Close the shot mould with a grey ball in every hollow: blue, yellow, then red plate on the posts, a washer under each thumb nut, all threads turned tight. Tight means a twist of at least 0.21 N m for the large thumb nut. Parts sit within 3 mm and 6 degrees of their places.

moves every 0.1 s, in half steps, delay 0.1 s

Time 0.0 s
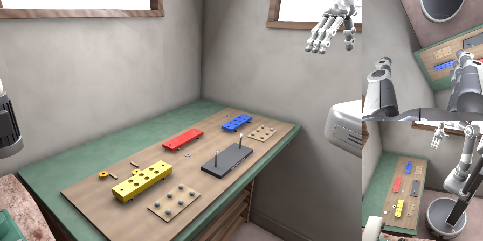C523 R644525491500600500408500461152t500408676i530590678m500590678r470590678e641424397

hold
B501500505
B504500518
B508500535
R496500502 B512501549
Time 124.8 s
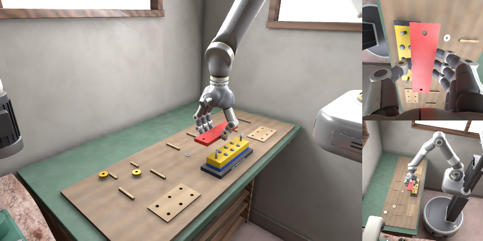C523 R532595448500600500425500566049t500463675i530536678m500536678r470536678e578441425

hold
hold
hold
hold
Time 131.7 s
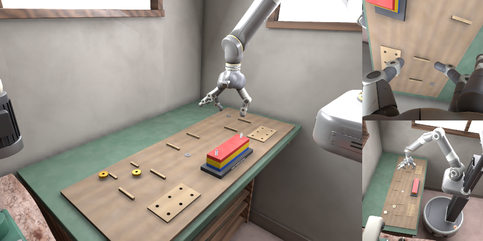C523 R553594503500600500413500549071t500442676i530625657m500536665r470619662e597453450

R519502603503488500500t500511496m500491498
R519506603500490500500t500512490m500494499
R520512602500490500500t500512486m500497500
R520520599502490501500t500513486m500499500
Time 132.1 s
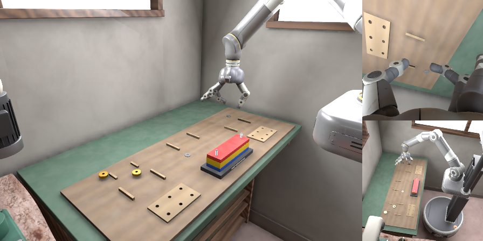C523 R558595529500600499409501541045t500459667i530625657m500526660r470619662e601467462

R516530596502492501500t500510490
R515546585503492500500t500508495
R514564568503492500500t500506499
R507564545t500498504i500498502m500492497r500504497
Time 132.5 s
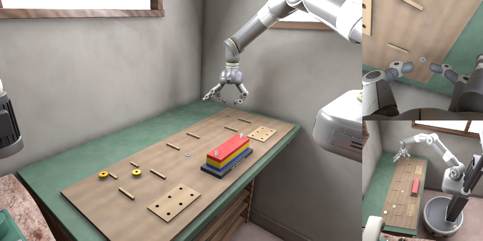C523 R561603546500600499406500535034t500469657i530625657m500526660r470619662e600482469

R503552521503498500500t500502501i500500501m500499500r500503497
R499534507m500501501r500505496
R499518502m500504501
R500508500
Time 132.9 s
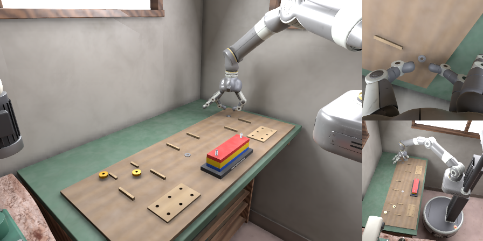C523 R562613551500600499406500534031t500471659i530624658m500524660r470623658e599495473

Ri500502498m500501500
R498502499
hold
hold
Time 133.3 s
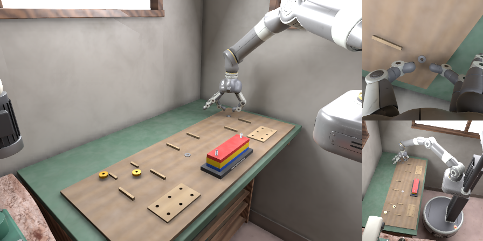C523 R562614550500600500406500534031t500471658i530623659m500526660r470624657e599495473

hold
R500510500
R502522501
R502532501
R500532500
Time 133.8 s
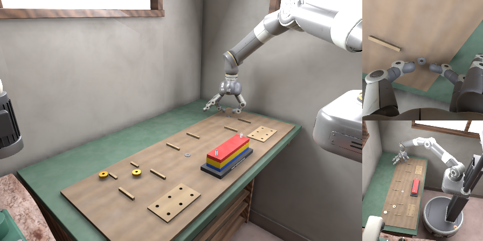C523 R562618551500600500406500534031t500471658i530623659m500526660r470624657e598498474

R498524499
R500516500
hold
hold
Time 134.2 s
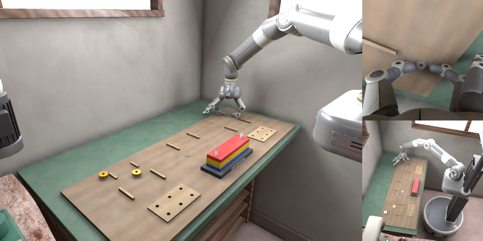C523 R562622551500600500406500534031t500472658i530623659m500526660r470624657e598501475

Rt500504500i500502498m500496500
Rt500505500
Rm500495500
Rt500504500m500496500
Rm500496500
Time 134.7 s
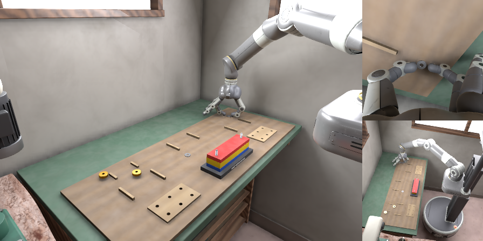C523 R562622551500600500406500534023t500475658i530622659m500522660r470624657e598501475

Rt500503500m500496500
Rt500503500m500496500
Rt500504500m500496500
Rt500499500m500499500
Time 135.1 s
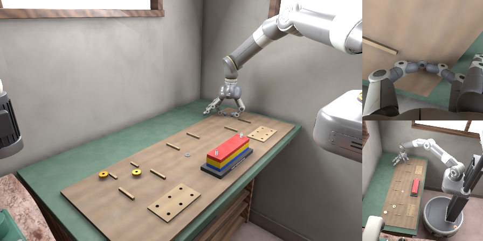C523 R562622551500600500406500534016t500478658i530622659m500518660r470624657e598501475

Rt500501499i500500499m500497498r500497502
Rt500502498i500496503m500496497r500493506
R500496500t500503499i500494505m500495498r500493506
R500488500i500495504r500492506
R500480500i500497502r500492506
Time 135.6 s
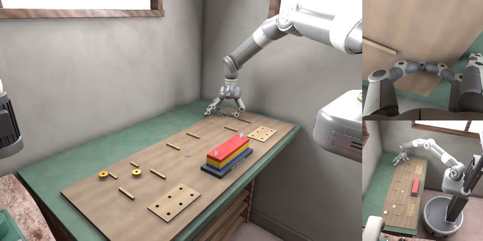C523 R562621551500600500406500534016t500478658i530615665m500517659r470619662e598501475

R500472497r500492506
R499448486i500499500r500492505
R499426470e520424482
R498422446e522406474
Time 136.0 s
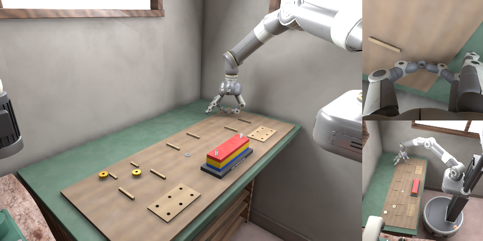C523 R562612549500600500406500534016t500478658i530607671m500517660r470608670e600489472

R498436423r500495503
R494454407r500494503
R493468398
R494482394
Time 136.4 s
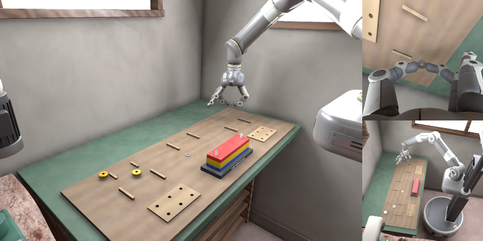C523 R561600534500600501406499534016t500478658i530605672m500517660r470603672e603472466

R495490392
R495496392
R495498392
R495500392
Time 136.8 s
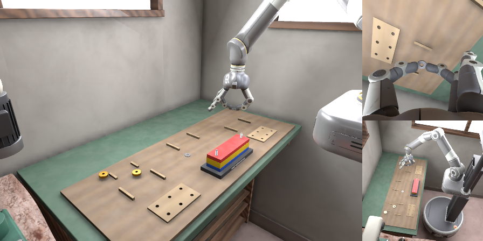C523 R560598511500600501406500534016t500478658i530605672m500517660r470600674e603458456

R494500394
R494500394
R494500394
R494500397
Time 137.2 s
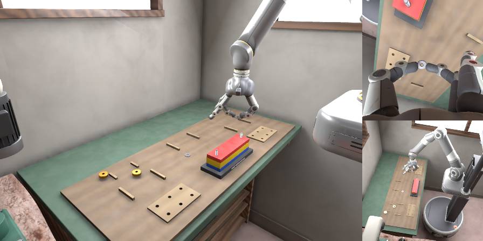C523 R559598484500600501406500534016t500478658i530605672m500517660r470600674e598446443

R495500402
R497500422
R499500445
R500500469
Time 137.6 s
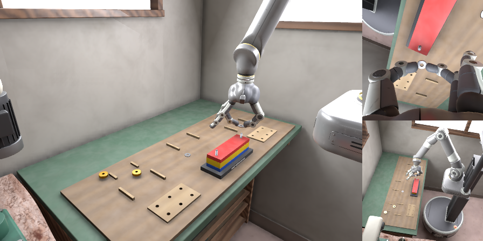C523 R558598466500600501406500534016t500478658i530605672m500517660r470600674e595442437

R499500489
hold
R500500500
hold
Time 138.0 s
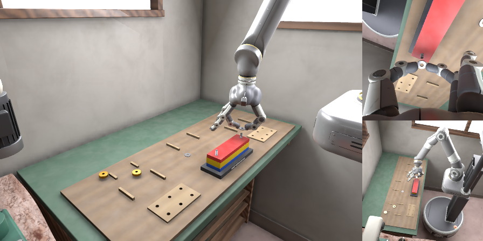C523 R558598462500600500406500534016t500478658i530605672m500517660r470600674e594441435

hold
hold
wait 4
R498502490
R496504483
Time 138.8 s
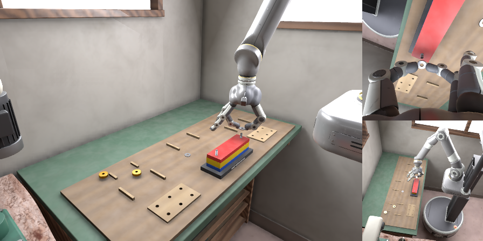C523 R558598462500600500406500534016t500478658i530605672m500517660r470600674e594441435

R496510486
R499516492
R500518497
R500516500
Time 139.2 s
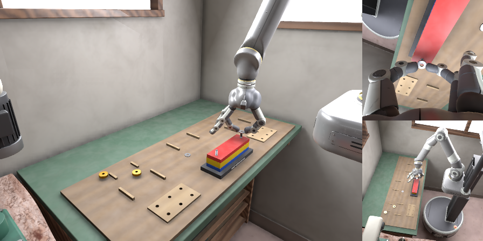C523 R557600459500600500406500533016t500478658i530605672m500517660r470600674e592442435

R501516498
R501516498t500504498i500506496
R500518500m500496500
R500520500t500502499i500504497m500497500
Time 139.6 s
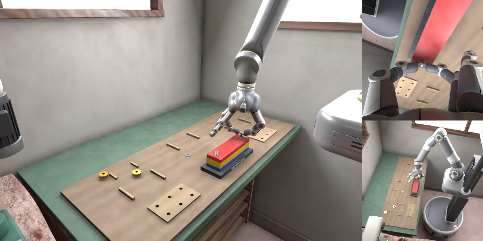C523 R557604459500600500406500533014t500479657i530607671m500516659r470600674e589444437

R500510500t500500499i500500501m500499500
Rt500499500i500498501m500501499
Rt500497500m500502499
Rt500496500i500498502m500503499
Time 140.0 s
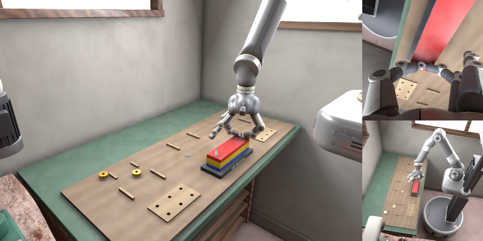C523 R557605459500600500406500534017t500478657i530605672m500518659r470600674e588445438

Ri500497502m500503500
Ri500507496m500504500r500508496
Ri500509494m500504501r500515491
Ri500516488r500518488
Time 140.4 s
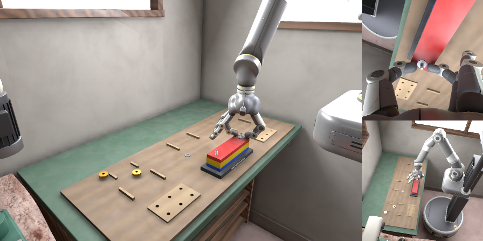C523 R557605459500600500406500534024t500475657i530608670m500522659r470607670e588445438

Ri500510492m500502501r500515489
Rt500499501r500510492
Ri500506495r500506495
Rr500504497
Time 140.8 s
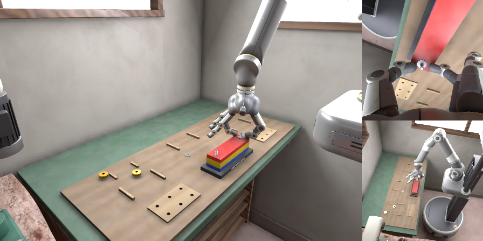C523 R557605459500600500406500534026t500474658i530613667m500523660r470622659e588445438

Ri500514489
hold
R500496500t500498500i500509492m500503501
R500480500
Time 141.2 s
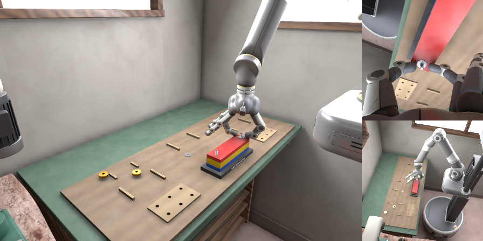C523 R557605459500600500406500534027t500473658i530623659m500523660r470625657e588445438

R496460499500498500500m500502500
R465450495i500503497
R430452491500496500500
R404468488500494500500
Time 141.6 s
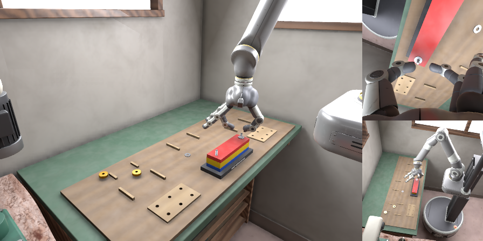C523 R552596459500600500405500532030t500472658i530622660m500526660r470625657e591441434

R395486486498492499500
R392498486498492499500e451528509
R391506488500492500500
R394520488500492503500
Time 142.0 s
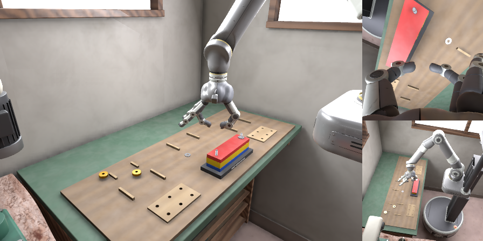C523 R529594456501600500404501527031t500472658i530622659m500526660r470625657e583443432

R401534488500492503500
R420556491502492501500
R440572494502494501500
R467568496500496503500
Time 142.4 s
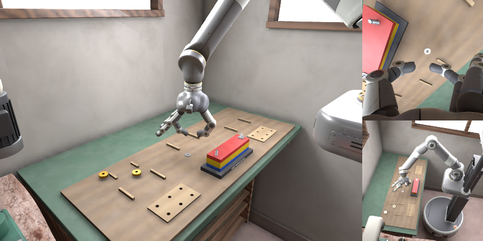C523 R509603453501600500402501521031t500472658i530622659m500526660r470625657e568455435

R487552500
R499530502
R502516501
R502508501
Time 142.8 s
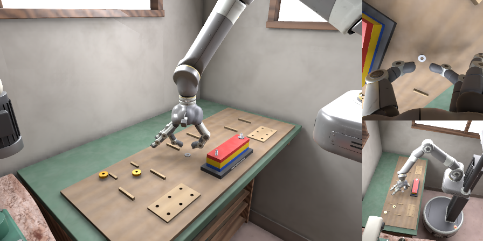C523 R505613453500600500402500520031t500472658i530622659m500526660r470625657e561464438

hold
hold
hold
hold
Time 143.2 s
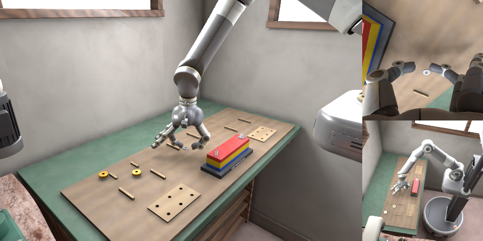C523 R505614453500600500402500520031t500472658i530622659m500526660r470625657e561464438

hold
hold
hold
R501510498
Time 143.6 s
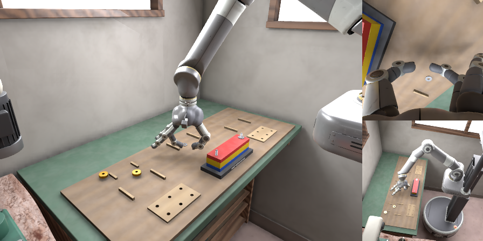C523 R506614453500600500402500520031t500472658i530622659m500526660r470625657e561464438

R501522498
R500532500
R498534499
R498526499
